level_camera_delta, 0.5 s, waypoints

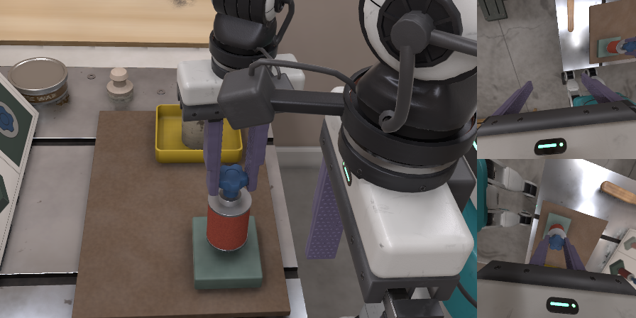R 27 521 527, 0 100 0, -97 0 -23, 36. L 100 381 245, 0 100 0, -9 0 100, 128. Base. Camera 685, 5 68 73, 100 -7 0

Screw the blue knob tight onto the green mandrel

R500499500500500500515 L500500501500500500500 B499500500
